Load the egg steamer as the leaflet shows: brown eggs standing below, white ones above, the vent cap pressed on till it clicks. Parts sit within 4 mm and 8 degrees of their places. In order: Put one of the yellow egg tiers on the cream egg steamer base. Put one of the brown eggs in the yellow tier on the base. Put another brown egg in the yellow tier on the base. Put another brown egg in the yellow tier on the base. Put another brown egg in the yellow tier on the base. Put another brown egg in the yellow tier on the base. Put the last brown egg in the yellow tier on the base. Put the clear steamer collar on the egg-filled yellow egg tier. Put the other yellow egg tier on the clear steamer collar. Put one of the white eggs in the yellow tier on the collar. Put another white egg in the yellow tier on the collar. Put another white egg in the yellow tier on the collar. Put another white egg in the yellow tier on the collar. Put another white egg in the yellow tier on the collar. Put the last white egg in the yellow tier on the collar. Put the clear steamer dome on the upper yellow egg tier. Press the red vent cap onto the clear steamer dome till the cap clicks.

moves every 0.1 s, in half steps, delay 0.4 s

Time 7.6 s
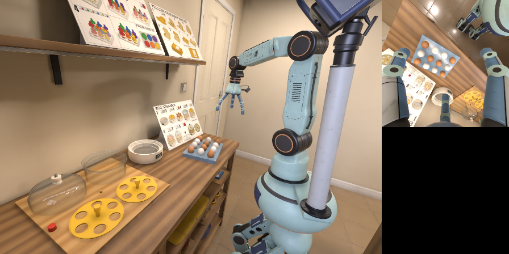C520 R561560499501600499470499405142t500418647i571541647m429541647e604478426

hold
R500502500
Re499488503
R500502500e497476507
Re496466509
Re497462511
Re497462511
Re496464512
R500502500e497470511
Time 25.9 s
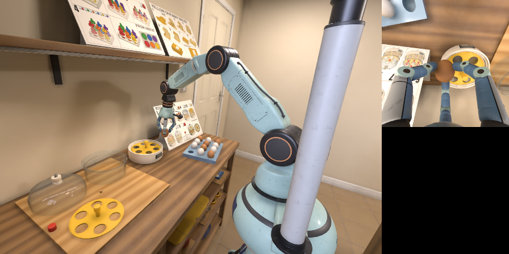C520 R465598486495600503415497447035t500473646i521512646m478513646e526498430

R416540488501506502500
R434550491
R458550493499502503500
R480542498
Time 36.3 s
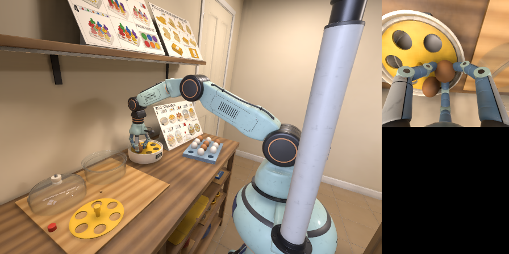C520 R435618467500600500418500443035t500473646i522513646m478513646e505524426

R503468501t500493500i508505500m491505499
R514452512500498500500i506503500m494503500
R532446525m498501500
R556454543501498502500
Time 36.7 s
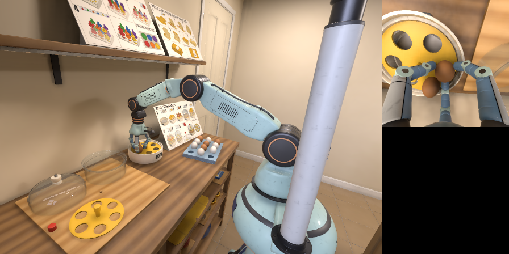C520 R435618467500600500418500443042t500469646i524514646m475515647e505524426

R578472558501498502500
R587484566501496502500
R588492568
R588498568501498502500
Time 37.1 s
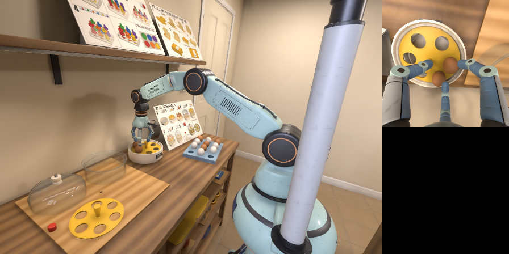C520 R440608471500600501419500442057t500464646i531518646m468518647e508518426

R587500566501498502500
R588500568503496501500
R587502566
R588502568501498502500
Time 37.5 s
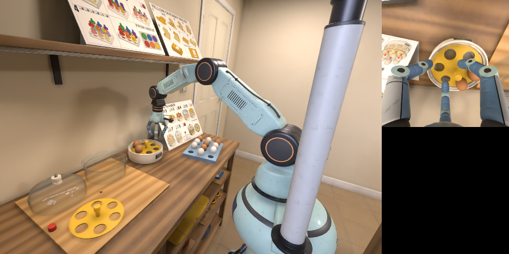C520 R459605486498600501420499440057t500464646i531518646m468518647e519508432

R591502569501496502500
R590502567
R590502567503498501500
R587504566503496501500
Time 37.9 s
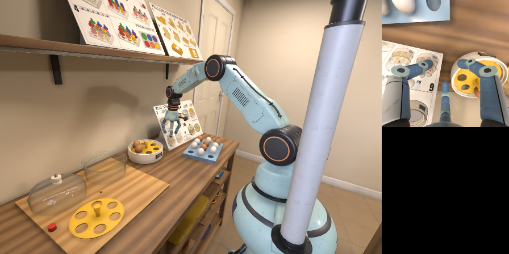C520 R478605500496600502421498438057t500464646i531518646m468518647e529504438

R589506570503496501500
R587508566501498502500
R586514565501498502500
R580522562503498501500
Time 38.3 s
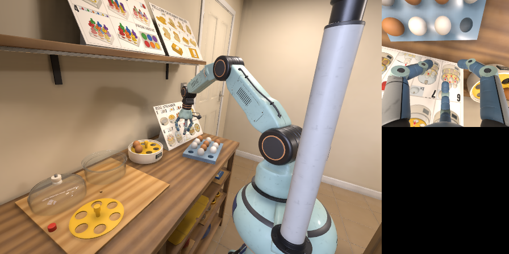C520 R497606515495600503423497436057t500464646i531518646m468518647e538503445

R571532555503498501500
R548536536503498501500
R527538521
R512524509
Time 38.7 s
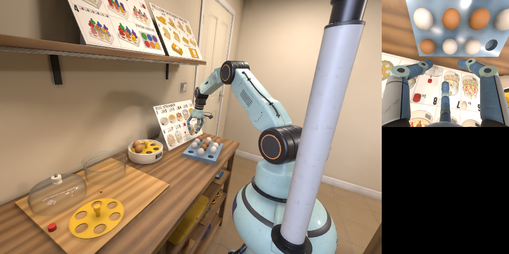C520 R516608530493600503425497434057t500464646i531518646m468518647e547507453

hold
hold
hold
hold
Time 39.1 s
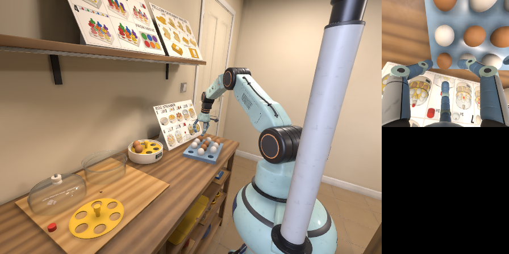C520 R525616537492600504425497434057t500464646i531518646m468518647e552514460

R496526500t500505500i496498500m504498500
R494548501
R497550502i496498500m504498500
R498538504t500504500i496498500m504497500
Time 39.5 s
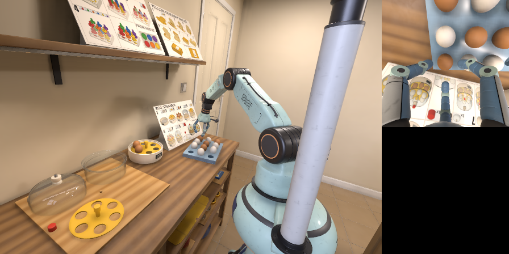C520 R526616537492600504425497434057t500464646i531518646m468518647e552514460

R498520501t500504500i496498500m504497500
Rt500504500i496498500m504498500
Rt500504500i496498500m504498500
Rt500499500i496498500m504498500
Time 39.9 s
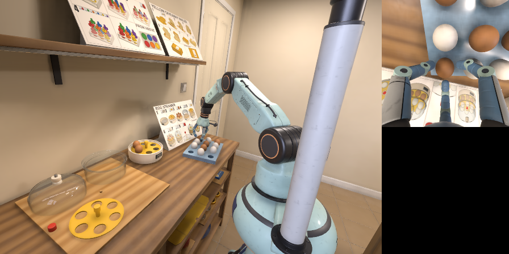C520 R525625538493600504425497434048t500469646i527516646m472516647e551519462

Rt500499500i496498500m504498500
Rt500502499i499499499m502499499
Rt500508498i494496497m507496497
Rt500511496i488493494m512493494
